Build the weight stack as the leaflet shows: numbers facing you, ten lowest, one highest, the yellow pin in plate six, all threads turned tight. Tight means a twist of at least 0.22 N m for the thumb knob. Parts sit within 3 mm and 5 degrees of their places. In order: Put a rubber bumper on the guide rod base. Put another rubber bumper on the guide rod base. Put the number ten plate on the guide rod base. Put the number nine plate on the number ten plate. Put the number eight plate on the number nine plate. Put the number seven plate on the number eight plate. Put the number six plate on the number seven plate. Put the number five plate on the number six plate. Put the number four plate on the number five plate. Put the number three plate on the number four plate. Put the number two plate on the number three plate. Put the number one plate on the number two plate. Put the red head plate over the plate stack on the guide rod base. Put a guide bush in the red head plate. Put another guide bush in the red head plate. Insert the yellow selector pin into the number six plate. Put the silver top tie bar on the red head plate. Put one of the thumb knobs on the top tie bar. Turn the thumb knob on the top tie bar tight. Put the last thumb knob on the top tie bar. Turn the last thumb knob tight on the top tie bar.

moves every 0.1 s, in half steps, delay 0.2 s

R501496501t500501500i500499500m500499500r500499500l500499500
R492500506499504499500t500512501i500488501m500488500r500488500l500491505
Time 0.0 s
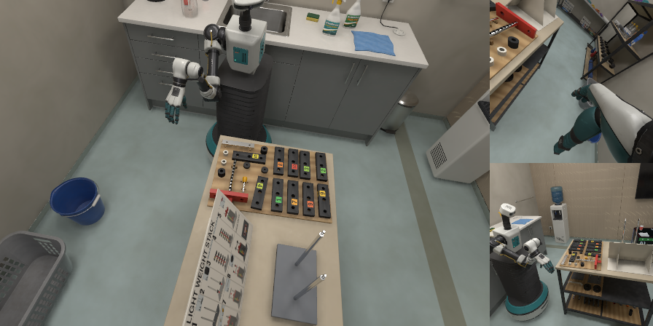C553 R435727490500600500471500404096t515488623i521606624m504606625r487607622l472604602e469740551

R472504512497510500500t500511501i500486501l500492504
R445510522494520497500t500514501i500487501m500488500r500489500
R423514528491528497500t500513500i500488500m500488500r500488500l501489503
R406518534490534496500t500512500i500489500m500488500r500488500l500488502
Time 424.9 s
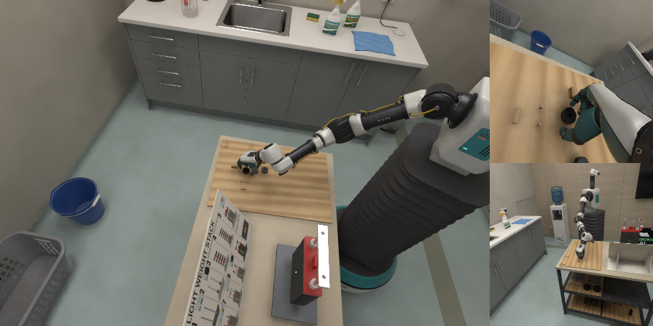C553 R519756429500600500417500555032t515515624i515579625m506544574r490540566l479539560e616689440

Rt500504500i500495500
Rt500504500i500495500
Rt500504500i500495500
Rt500504500i500495500
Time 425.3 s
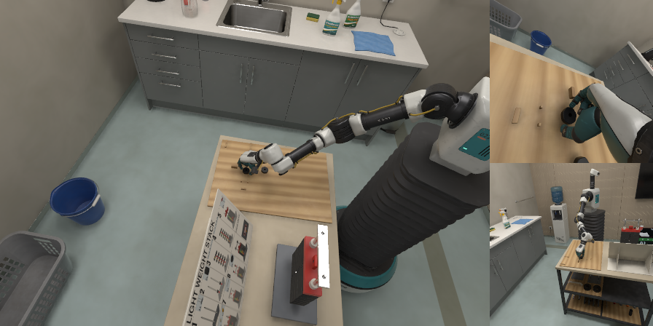C553 R519756430500600500417500555024t515520624i515573625m506544574r490540566l479539560e616689440

Rt500501500i500499500
Rt500505499i500495499m500500499r500500499l500500499
Rt501509498i501490498m500500497r500500497l501500497
Rt501511497i501489497
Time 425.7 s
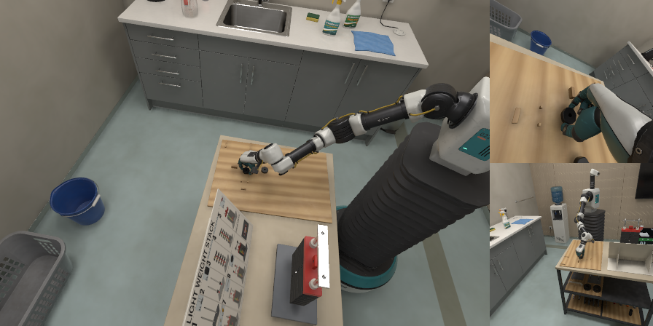C553 R519756430500600500417500555020t515522625i515571626m506544574r490540566l479539560e616689440

Rt501512497i502488497m500500497r500500497l501500497
Ri501488497m500500497r500500497l501500497
Rm500500497r500500497
Rt501512498m500500497r500500497l500500498
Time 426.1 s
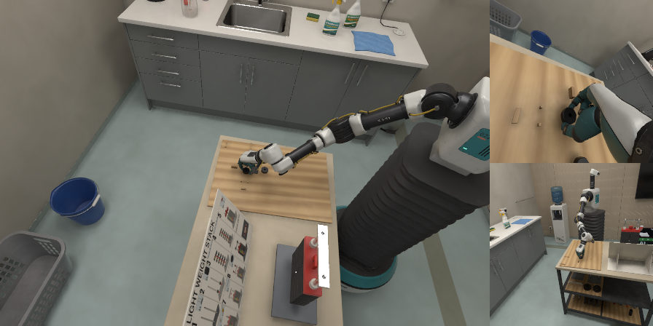C553 R519756430500600500417500555018t515523624i516569625m506544571r490540563l479539557e616689440

Rm500500497r500500497l500500498
R503486500
R503470500m500500497r500501498l500501498
R500446494500498500500
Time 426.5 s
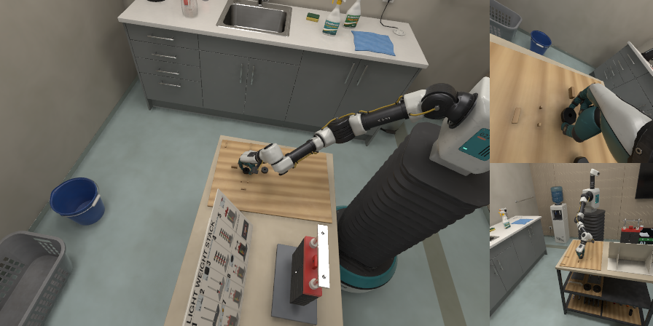C553 R519756430500600500417500555018t515523624i515569625m506544567r491540559l479539554e616689440

R501426484501496499500
R501414465501490499500m500501498r499501499l500501499
R505412441503480497500
R509418419503472497500
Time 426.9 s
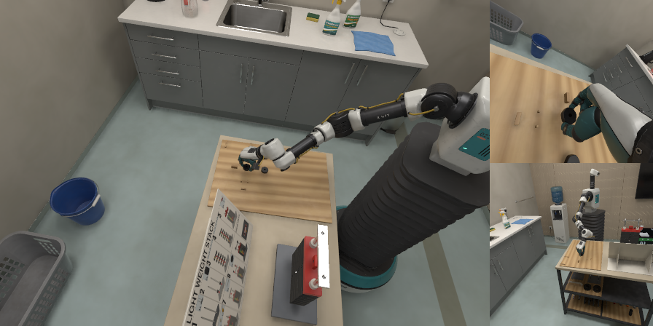C553 R518745428500600501416500554018t515523624i515569625m506544564r491541557l479540552e615686445

R513424406503470497500r500501499l500501499
R516430404501468496500
R519434404500466497500
R520436402500466497500
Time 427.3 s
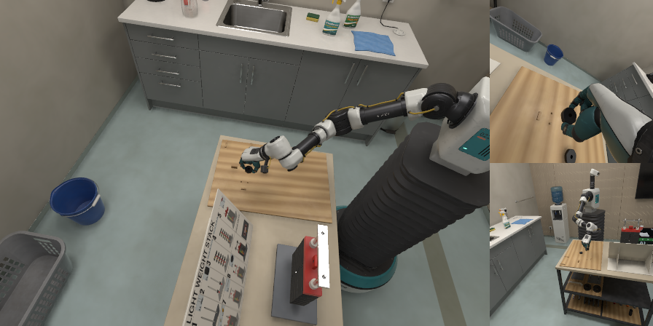C553 R520729411502600503407501537019t515523624i515569625m506545563r490542556l478542551e612683445

R523438402500466497500
R524438401499466499500
R526438402499464499500
R527440403499464499500
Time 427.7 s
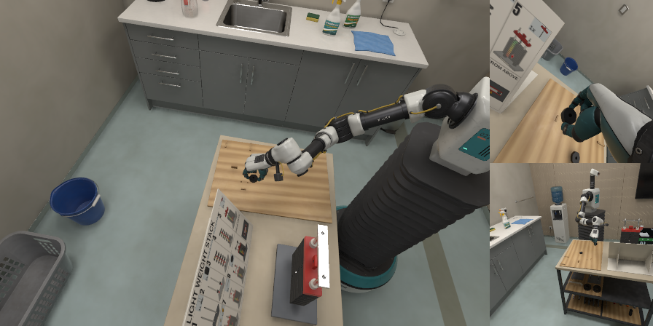C553 R524717391503600503401503513019t515523624i515569625m506545563r490542556l478542551e611685436

R528438402499466499500
R530440403499466499500
R530438403497464500500
R531440405497464500500
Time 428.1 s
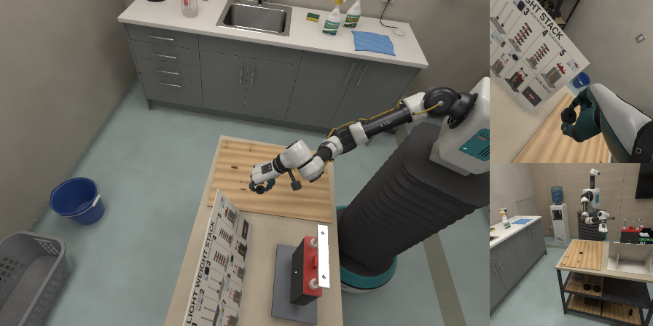C553 R529705371503600503401503488019t515523624i515569625m506545563r490542556l478542551e610686422

R531438402497464500500t500512498r500501500
R533440403499466499500
R534440405497464500500
R536440406497464500500
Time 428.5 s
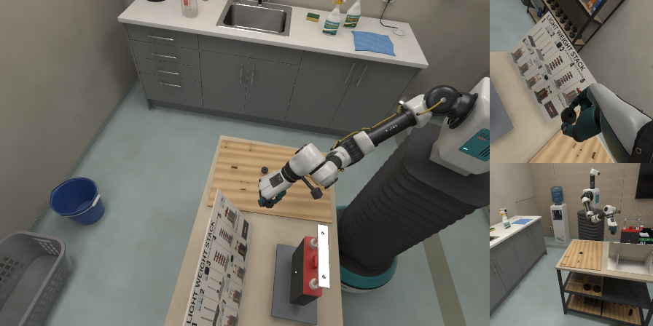C553 R534693351503600503407503464019t515523624i515569625m506545563r490543556l478542551e611684405

R538440406497464500500
R540442405499464501500
R543444405499464501500
R545446405497464500500
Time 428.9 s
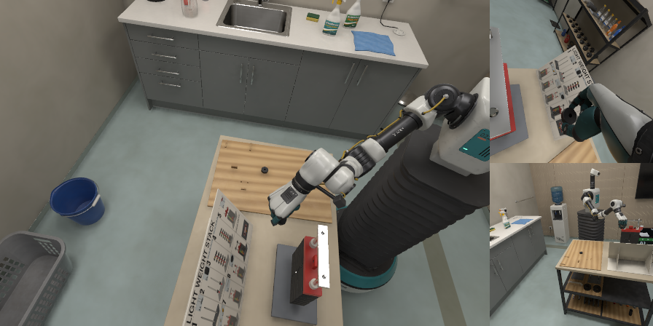C553 R541682331502600502419503441019t514523625i515569625m506545563r490543556l478542551e613677387

R548448405497464500500
R553454406496464501500
R557460407497466503500
R555468414499470501500
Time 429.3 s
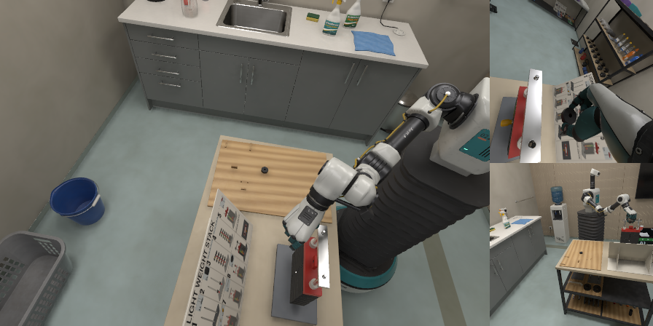C553 R550672311502600502437502422019t514523625i515569625m506545563r490543556l478542551e616666373

R551476427499474501500
R543482444497480500500
R532488461497486500500
R520492480499490501500
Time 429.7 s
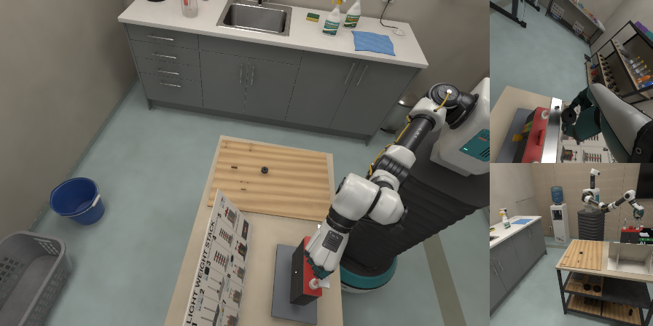C553 R560667295500600501454501411019t514523625i515569625m506545563r490543556l478542551e622657362

R510496493
hold
hold
R504496501
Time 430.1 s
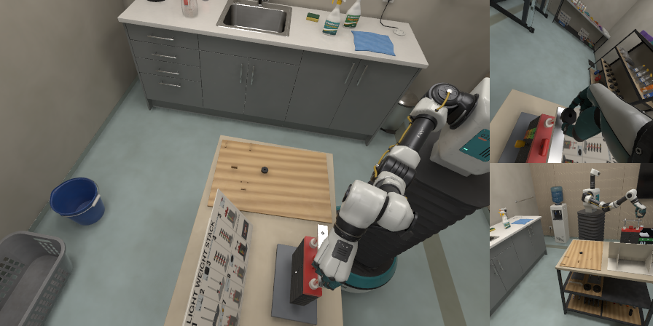C553 R563666290500600500460500408019t514523625i515569625m506545563r490543556l478542551e623655360

hold
R506502500
R506508500
R504508499
R504504499
hold
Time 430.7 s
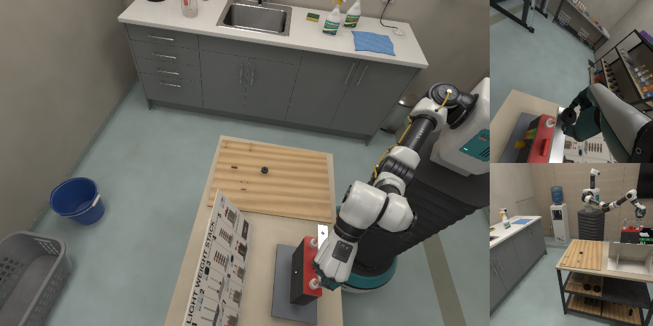C553 R563667290500600500460500409019t514523625i515569625m506545563r490543556l478542551e624655360

R506498503
hold
R503498503
R501498501
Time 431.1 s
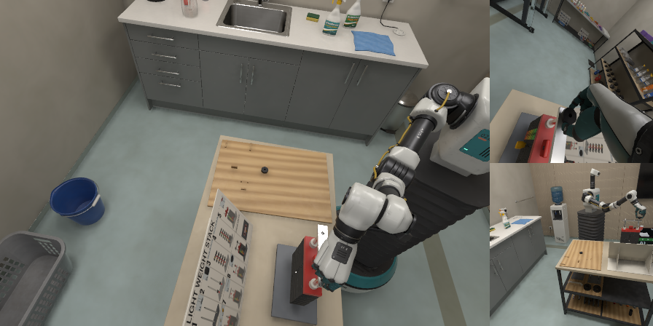C553 R564668290500600500460500409019t514523625i515569625m506545563r490543556l478542551e624656360

R501498501
R503500500
hold
R504500501
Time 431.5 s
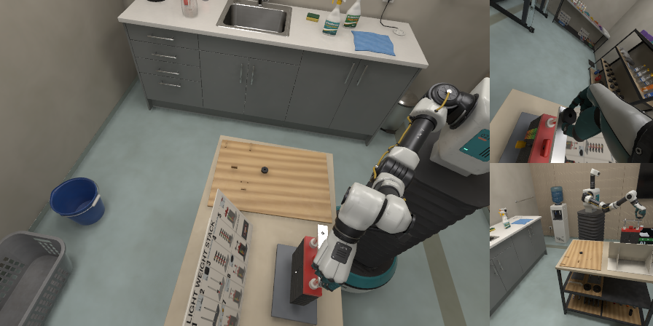C553 R563668290500600500460500409019t514523625i515569625m506545563r490543556l478542551e624656360

hold
hold
hold
Rt502513497i502489498
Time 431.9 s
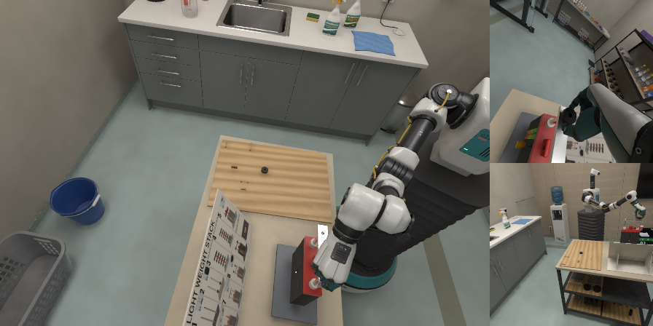C553 R563669290500600500460500409019t514523625i515569625m506545563r490543556l478542551e624657360

hold
R504496501
R506496503
hold
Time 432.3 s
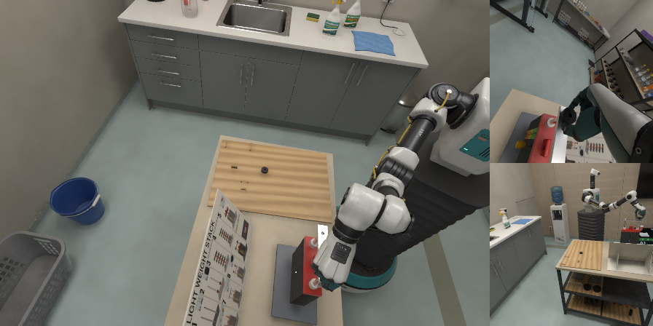C553 R563669290500600500460500409018t514524624i515569625m506545563r490543556l478542551e624657360

hold
hold
R503498500
R503500500500502500500
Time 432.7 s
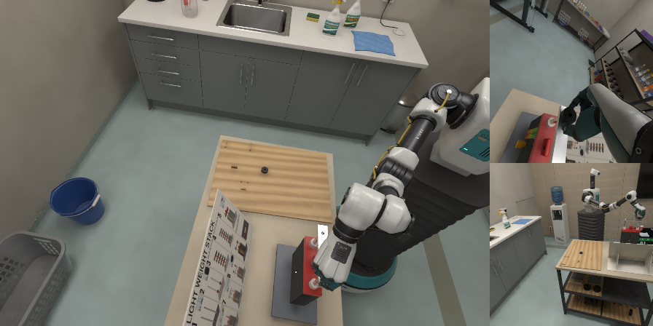C553 R564669291500600500460500409018t515524624i515569626m506545563r490543556l478542551e624657360

R504502501500514500500
R504502501500528500500
R506500500500536500500
R506500500500536500500
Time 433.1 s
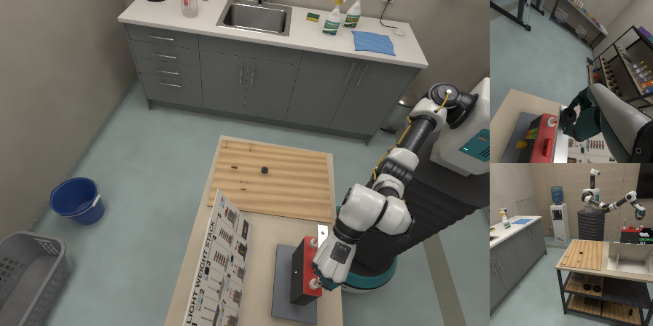C553 R563670291500600500454500411018t514524624i515569626m506545563r490543556l478542551e625658360

R503500500500536500500t504511497
R503500500501536501500
R503500500503536500500
R506498500501536499500
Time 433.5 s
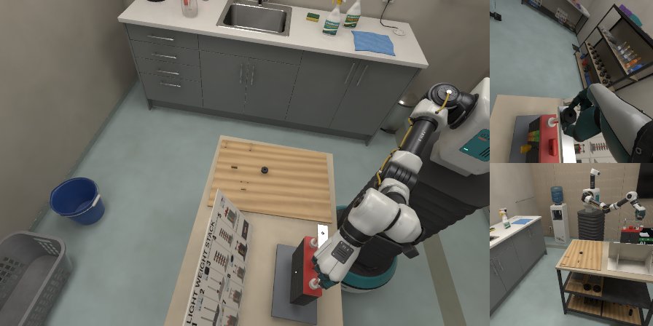C553 R563670290500600499433500426018t514524624i516569626m506545563r490543556l478542551e628660358

R506498500500538500500
R504500499500538500500
R504500499501536501500
R506498500501536501500
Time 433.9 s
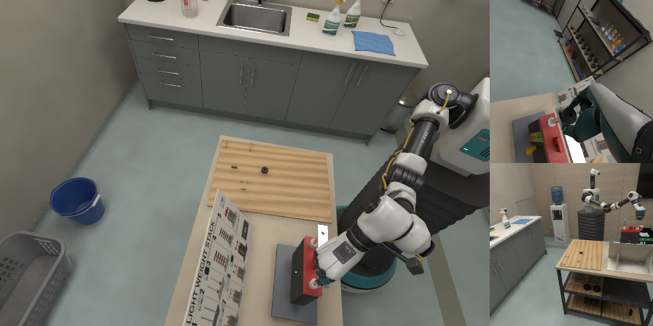C553 R563670290500600500416500446018t515524624i515569626m506545563r490543556l478542551e632659356

R506500500500536500500
R504500499500534500500
R504498499500522500500
hold
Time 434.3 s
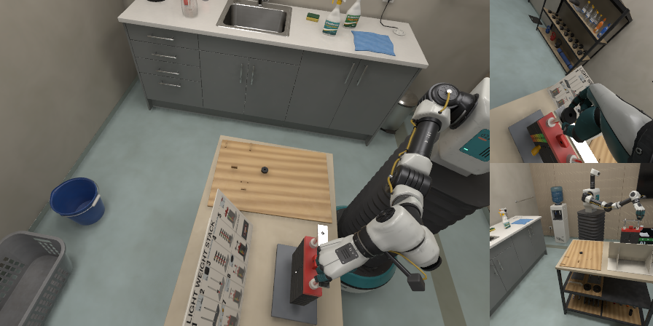C553 R563670290500600500405500469018t515524624i515569626m506545563r490543556l478542551e634657353

hold
Rt503509499i501491498
Rt501503500i500497500
Rt500499500i500501500
Rt500497500i500503500
R504500501t500495500i500505500
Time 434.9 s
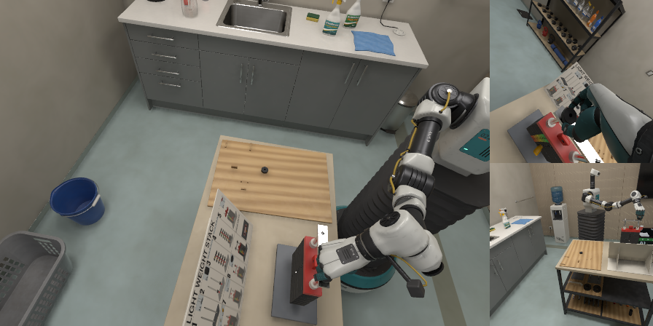C553 R563670290500600500403500475019t514523624i515570626m506545563r490543556l478542551e635655352

Rt501491500i501510500m500499505r500498503l500498504
Rt501494500i500508500m500499506r500499503l500499503
Rt501496500i500504499m500500506r500498507l501498506
Rm500500506r500500504l501499503
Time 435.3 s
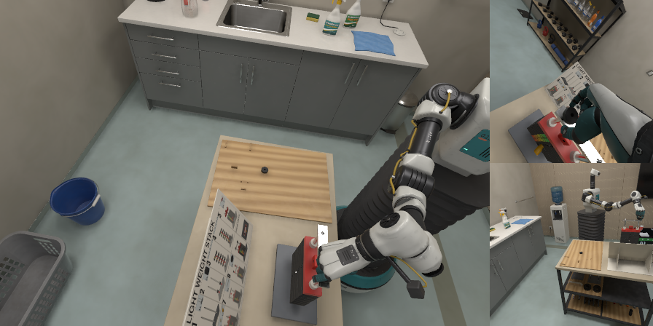C553 R564671290500600500403500475030t514517624i516578626m506544565r490542558l478541553e635655352

Ri500499500m500500505r500500504l500500503
R506496506m500499504r500500502l500500502
R520494528500496500500r500500502
R539492552501492499500m500500501l500500502
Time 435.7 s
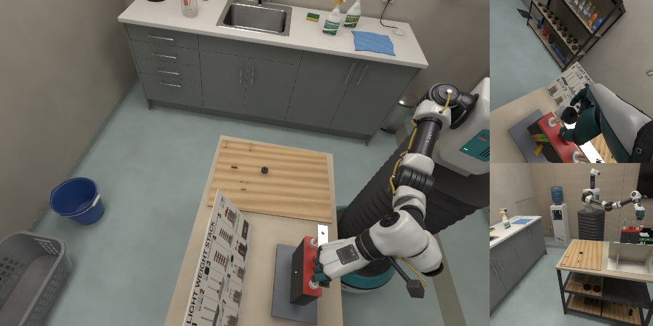C553 R564670290500600500403500475032t515514624i515579625m506544573r490541563l478540557e635655352

R551492545501490499500r500499501
R555494518500490500500r500499501l501500501
R551496480500490500500i500494500r500499501
R539496451500488500500i502493500
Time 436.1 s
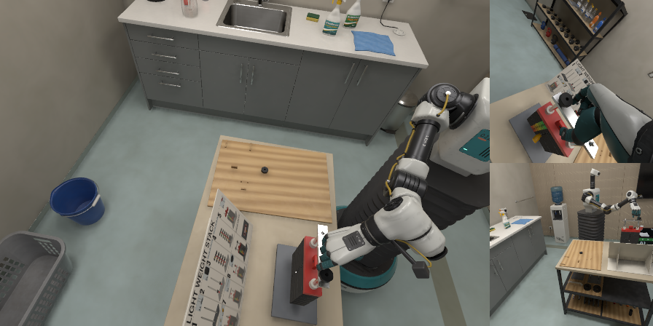C553 R570670298500600500405500470035t515514624i514584625m506544574r490541565l478540559e637665355

R513498438501486499500i503494500
R482502444501486499500
R453502482500488500500i501505500
R447498520497488500500i500504500
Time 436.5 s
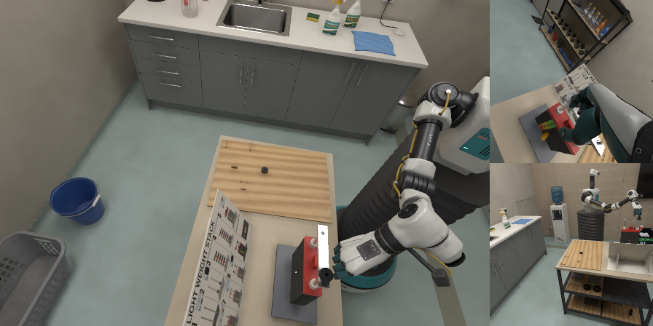C553 R576669291500600501407500464030t515514624i516574625m506544574r490540566l479539559e641663352

R465494553499490501500i499505500
R488494569500492500500i498504500
R519496558500492500500i497495500
R546496528500490500500i498491500
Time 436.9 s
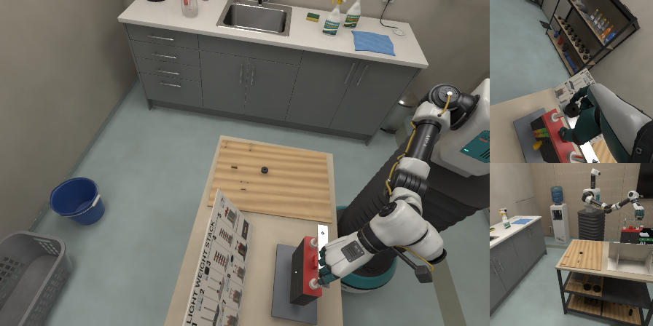C553 R567670294500600500410500456036t515514624i517587625m506544574r490540566l479539559e635662354

R552496487501490501500i499493500
R542498454503490500500i500495500
R515498442501488499500i502497500
R485500449500488500500i501504501
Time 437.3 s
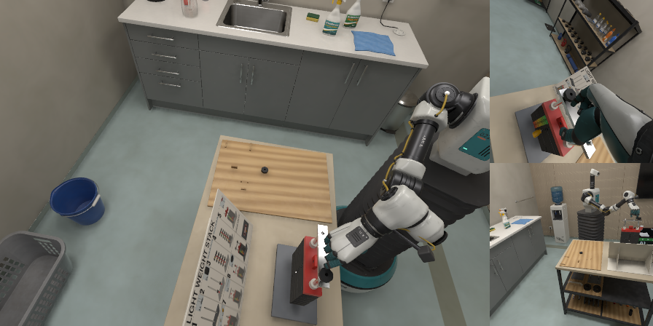C553 R573670299500600500413500451031t515514624i514576625m506544574r490540566l479539559e638669357

R456500482500490500500i501505501
R445498513499490499500i500506501
R457496544499490501500i499506500
R474496567500492503500i498506500
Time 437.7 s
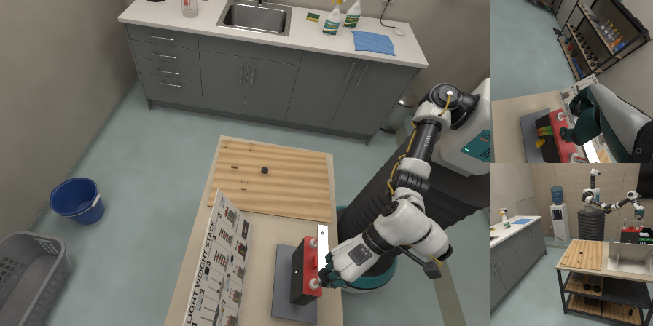C553 R571670290501600501417501444030t515514624i517574625m506544574r490540566l479539559e637663354

R508496561500492500500i498496499
R537494536500492500500i498491500
R552496495500490500500i499491500
R550498463501488499500i500491500
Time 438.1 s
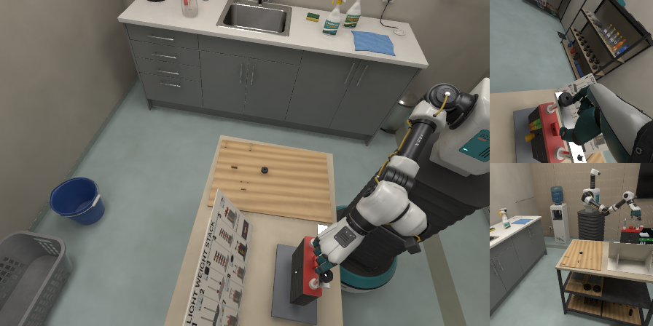C553 R567670301500600500421500438036t515514624i515586625m506544574r490540566l479539559e632668360

R526498445501488499500i502495500
R496500443500488500500i501502500
R461500471500490500500i500505500
R443500504500490500500i500505500
